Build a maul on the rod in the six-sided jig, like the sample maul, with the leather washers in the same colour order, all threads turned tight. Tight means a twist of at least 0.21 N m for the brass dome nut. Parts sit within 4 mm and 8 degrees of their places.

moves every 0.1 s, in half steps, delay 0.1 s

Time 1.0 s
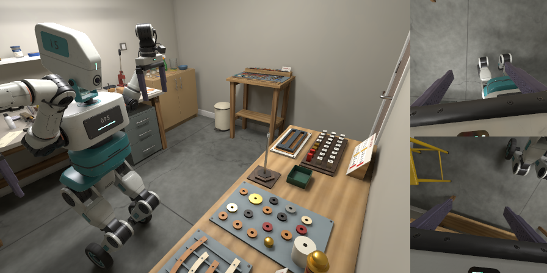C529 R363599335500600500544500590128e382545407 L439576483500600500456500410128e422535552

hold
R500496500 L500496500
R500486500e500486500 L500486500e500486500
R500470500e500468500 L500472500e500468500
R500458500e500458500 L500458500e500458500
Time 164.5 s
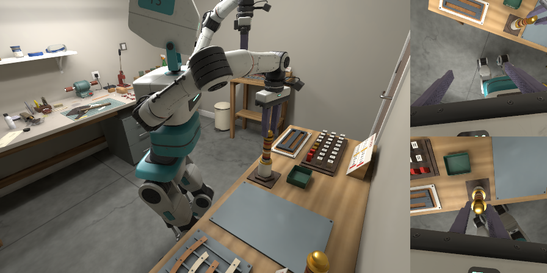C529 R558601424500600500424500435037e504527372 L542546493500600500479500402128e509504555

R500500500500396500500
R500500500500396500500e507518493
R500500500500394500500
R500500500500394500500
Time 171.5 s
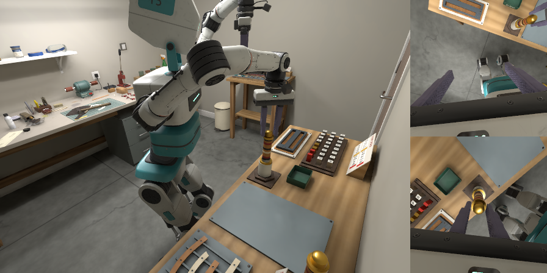C529 R558602424500600500401500490037e503525374 L542546493500600500479500402128e509505555

R500500500500396500500
R500500500500394500500
R500502500501394499500
R500500500501394499500
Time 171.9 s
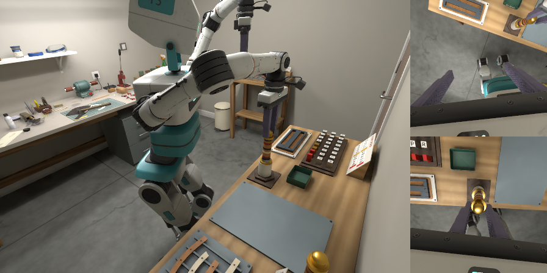C529 R558602424500600500439500421037e505530371 L542546493500600500479500402128e509504555

R500500500500394500500
R500500500500396500500e507516495
R500500500500396500500
R500500500500394500500
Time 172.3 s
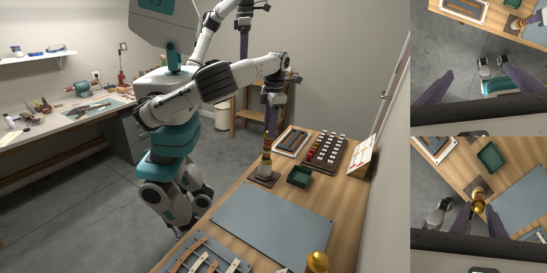C529 R558602424500600500514500401037e507534369 L542546493500600500479500402128e509504555

R501500501500394500500
R500500500500394500500
R500502500500394500500e506514497
R500500500500394500500
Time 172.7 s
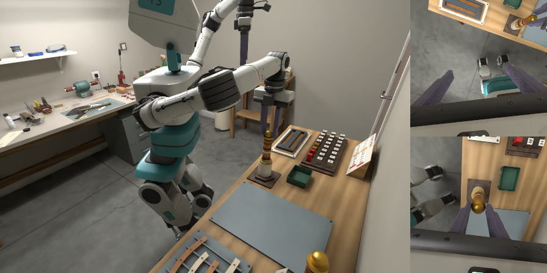C529 R558602424500600500581500442037e508539367 L542546493500600500479500402128e509504555

R500500500500394500500
R500500500500394500500
R500502500500394500500
R500500500500396500500e506512500
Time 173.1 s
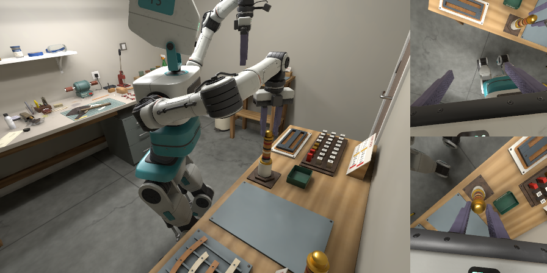C529 R558602424500600500596500529037e510544366 L542546493500600500479500402128e509504555

R500500500500396500500
R500500500500394500500
R500500500499394501500
R500500500500394500500
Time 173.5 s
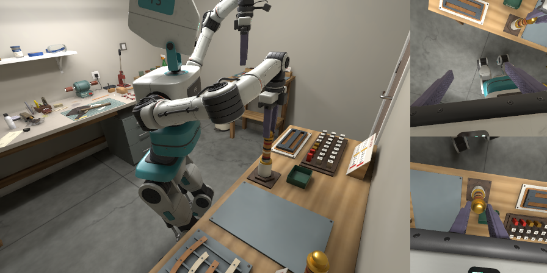C529 R558602424500600500555500584037e511546366 L542546493500600500479500402128e509504555

R500500500500402500500e503508500
R500500500500440500500
R500500500500478500500
hold
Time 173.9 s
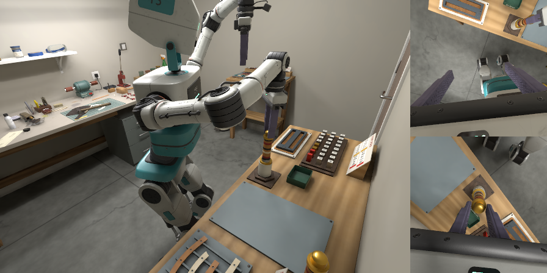C529 R558602424500600500492500600037e512549366 L542546493500600500479500402128e509504555

R500500500500500500463
hold
hold
hold
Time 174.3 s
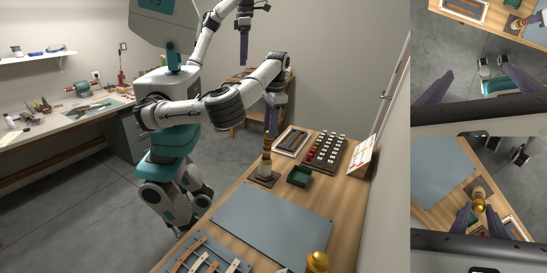C529 R558602424500600500490500599027e512549366 L542546493500600500479500402128e509504555

hold
hold
R500500500500508500500
R500500500500546500500
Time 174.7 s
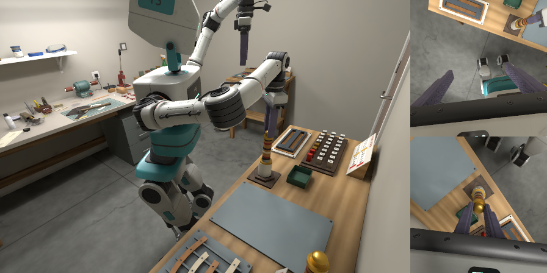C529 R558602424500600500491500600026e512549366 L542546493500600500479500402128e509504555

R500500500500586500500
R500500500500602500500
R500500500500604500500e494480503
R500500500500606500500
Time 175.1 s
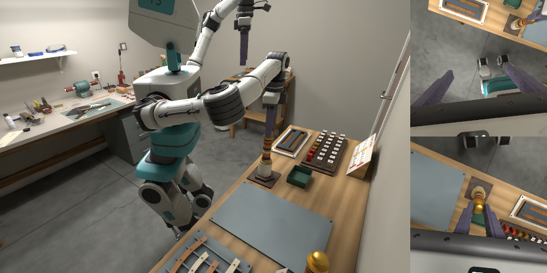C529 R558602424500600500559500580026e511546366 L542546493500600500479500402128e509504555

R500502500500606500500
R500502500500606500500
R500502500500606500500
R500502500500606500500e495480506
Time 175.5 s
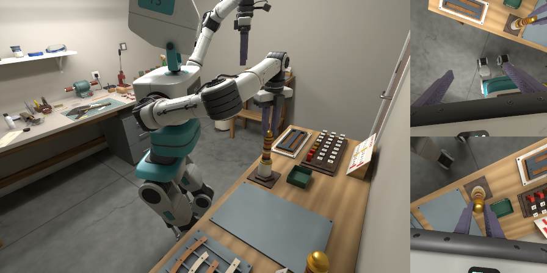C529 R558602424500600500597500523026e510544366 L542546493500600500479500402128e509504555

R500502500500606500500
R500502500500606500500
R501502501500606500500
R501502501500606500500e495478506
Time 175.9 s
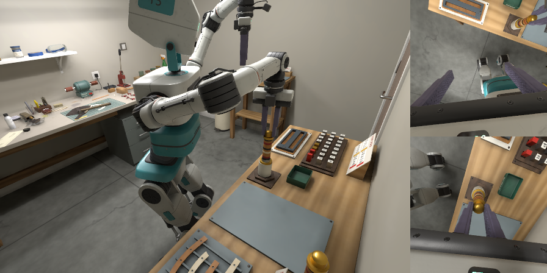C529 R558602424500600500584500445026e508540367 L542546493500600500479500402128e509505555

R500502500500606500500
R500502500500606500500
R503502500500606500500
R503502500500606500500e492478509
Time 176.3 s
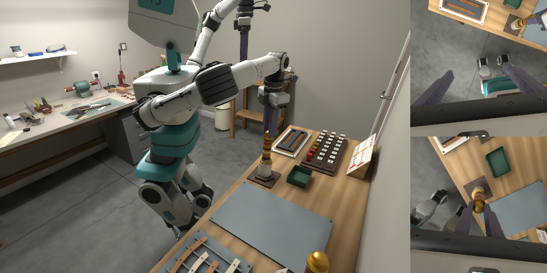C529 R558602424500600500518500402026e507535368 L542546493500600500479500402128e509504555

R500502500500606500500
R500502500500606500500
R501502499500606500500
R501502499500606500500e491474513
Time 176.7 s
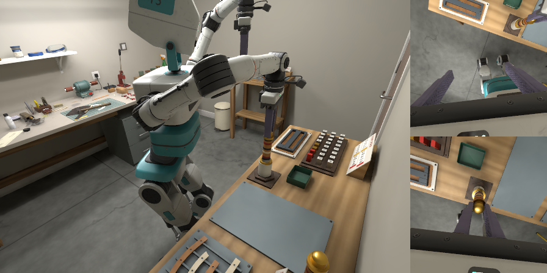C529 R558602424500600500442500419026e505531370 L542546493500600500479500402128e509504555

R501502499500606500500
R501502499500606500500
R501502499500606500500
R501502499499604499500
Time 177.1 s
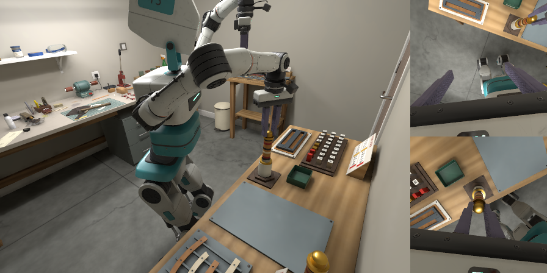C529 R558602424500600501401500486026e503526373 L542546493500600500479500402128e509504555

R500502500497598500500
R501502499499562501500
R501500499500522500500
hold
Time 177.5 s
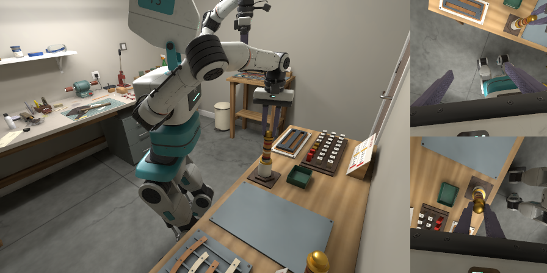C529 R558602424500600500409500542026e502521376 L542546493500600500479500402128e509504555

hold
R500502500500498500511
hold
hold
hold
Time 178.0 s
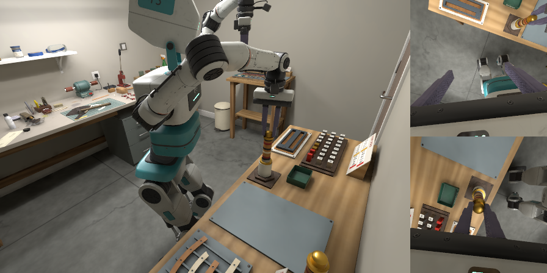C529 R558602424500600500409500542026e502521376 L542546493500600500479500402128e509504555

hold
R500500500
R500498500500492500500
R500498500500456500500e501506496
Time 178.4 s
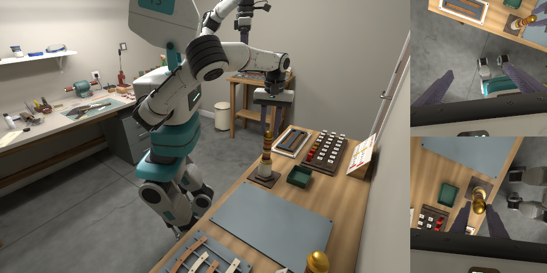C529 R558602424500600500409500542037e502521376 L542546493500600500479500402128e509504555

R500500500500416500500
R500500500500398500500
R500500500500394500500
R500502500500394500500
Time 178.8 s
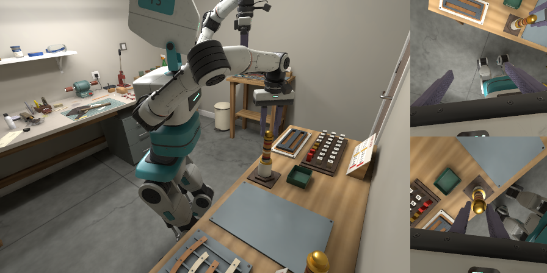C529 R558602424500600500401500490037e503525374 L542546493500600500479500402128e509504555

R500500500500394500500
R500500500500394500500e507518490
R500500500500396500500
R500500500500396500500
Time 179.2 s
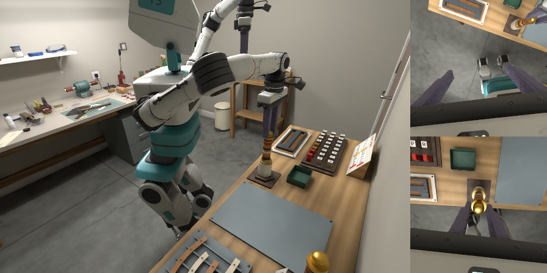C529 R558602424500600500447500415037e506531370 L542546493500600500479500402128e509504555

R500500500500394500500
R500502500501394501500
R500502500501394501500e505518494
R500500500500394500500
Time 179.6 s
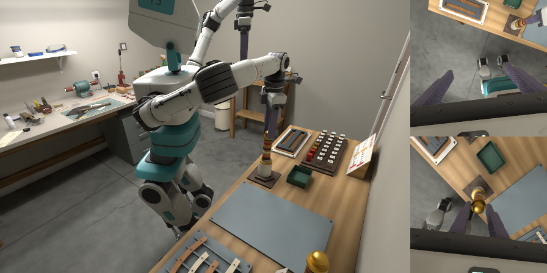C529 R558602424500600500524500403037e507536368 L542546493500600500479500402128e509504555

R500498500500394500500
R500500500500394500500
R500502500500396500500
R500500500500396500500e506514497
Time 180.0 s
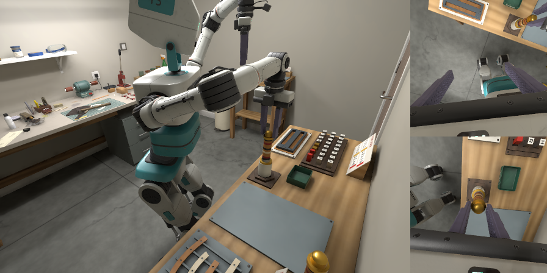C529 R558602424500600500587500450037e509541367 L542546493500600500479500402128e509505555

R500500500500394500500
R500500500500394500500
R500500500500394500500
R500500500501394501500e504512498
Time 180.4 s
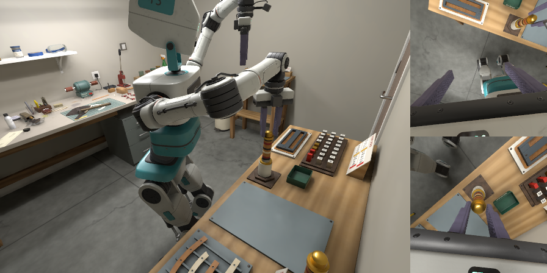C529 R558602424500600500598500518037e510543367 L542546493500600500479500402128e509504555

R500500500500394500500
R500500500500394500500
R500500500500394500500
R501500501500394500500
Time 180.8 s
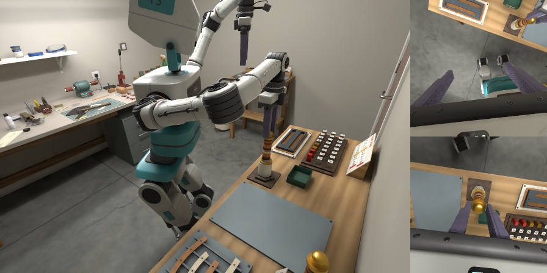C529 R558602424500600500555500584037e511547366 L542546493500600500479500402128e509504555

R500502500499402501500
R500500500500440500500
R500500500500480500500e497492500
hold
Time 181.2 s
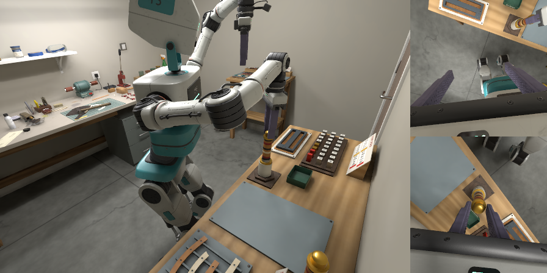C529 R558602424500600500491499600037e512549366 L542546493500600500479500402128e509504555

R500500500499500499463
hold
R500500500
hold
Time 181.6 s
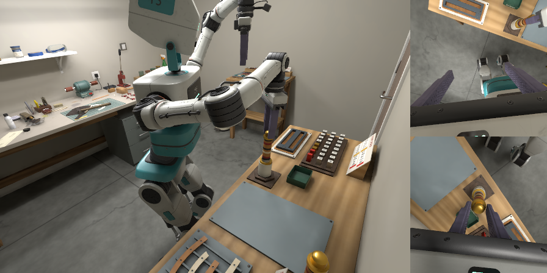C529 R558602424500600500490500600037e512548366 L542546493500600500479500402128e509504555

hold
hold
R500500500501508501500
R500500500500544500500
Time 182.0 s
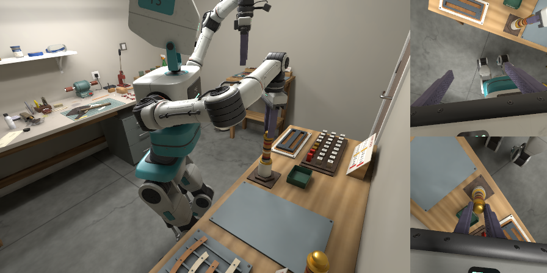C529 R558602424500600500491500600027e512548366 L542546493500600500479500402128e509504555

R500500500500584500500
R500500500500602500500
R500500500500606500500
R500500500500606500500
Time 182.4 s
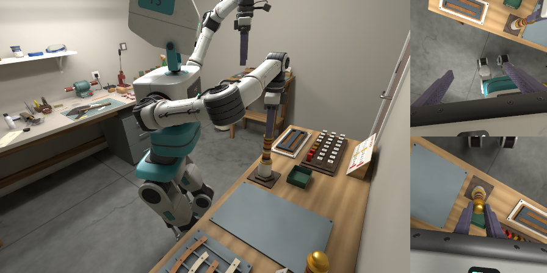C529 R558602424500600500551500586027e511546367 L542546493500600500479500402128e509504555

R500500500500606500500e493480502
R500500500500606500500
R500500500500606500500
R500500500500606500500
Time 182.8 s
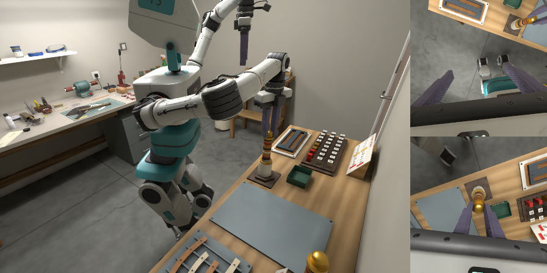C529 R558602424500600500595500532027e510543367 L542546493500600500479500402128e509504555

R500500500500606500500
R500500500500606500500
R500500500500606500500e492478503
R500500500500606500500
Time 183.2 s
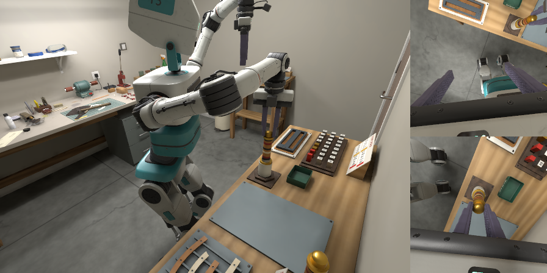C529 R558602424500600500589500454027e509541367 L542546493500600500479500402128e509504555

R501500501500606500500
R501500501500606500500
R501500499500606500500e492476509
R500500500500606500500
